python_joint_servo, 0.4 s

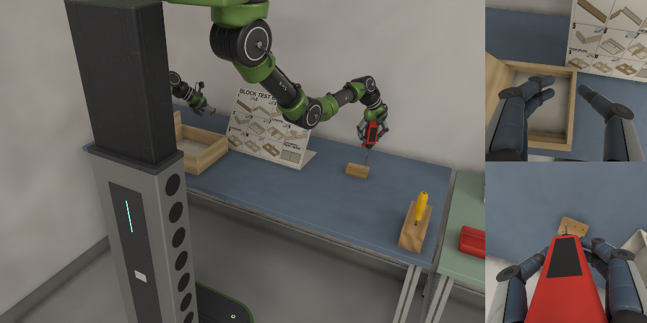R joints 18 39 58 -26 -66 -132, 708 -465 188, 5 3 -100, -49 87 0, 35, tips 0 -26 144, 12 26 146, -12 26 146. L joints 9 -14 127 44 -81 73, 506 202 237, 66 4 -75, 4 -100 -2, 34, tips 0 26 145, 12 -25 147, -12 -25 147. Torso joints 697. Base. Camera -776 -727 905, 75 44 -50, 50 -87 -1
right.servo_j([0.315, 0.682, 1.004, -0.453, -1.145, -2.305])
right.gripper.move(0.035)
right.move_thumb(0.000, -0.026, 0.144)
right.move_index(0.012, 0.026, 0.146)
right.move_middle(-0.012, 0.026, 0.146)
left.servo_j([0.158, -0.242, 2.219, 0.769, -1.409, 1.275])
left.gripper.move(0.034)
left.move_thumb(0.000, 0.026, 0.145)
left.move_index(0.012, -0.025, 0.147)
left.move_middle(-0.012, -0.025, 0.147)
torso.move(0.697)
base.move(0.000, 0.000, 0.000)

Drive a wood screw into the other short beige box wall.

right.servo_j([0.315, 0.678, 0.973, -0.461, -1.115, -2.287])
right.gripper.move(0.020)
right.move_thumb(0.000, 0.014, 0.123)
right.move_index(0.012, -0.008, 0.131)
right.move_middle(-0.012, -0.008, 0.133)
left.move_index(0.012, -0.025, 0.146)
left.move_middle(-0.012, -0.024, 0.146)
